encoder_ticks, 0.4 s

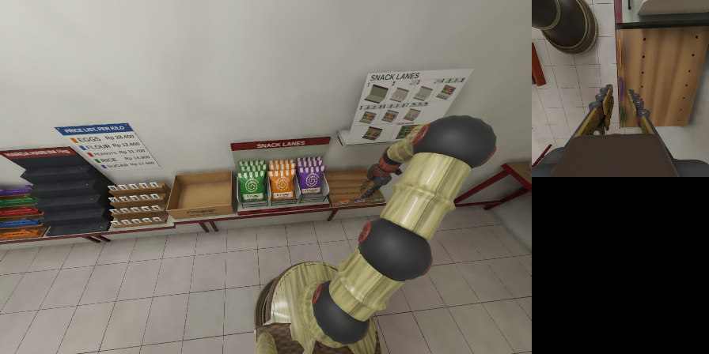R joints 40 32 13 94 0 41 -130, 500 -394 991, 0 1 -100, 100 1 0, 29. Torso joints 308. Base. Head -6 53. Camera 52 177 1792, 60 -6 -80, -10 -100 0
2504,2411,2199,3116,2049,2515,563,29,308,0,0,2048,1983,2648

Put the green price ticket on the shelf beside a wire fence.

2503,2411,2199,3117,2048,2515,565,29,308,0,-77,2048,1983,2648
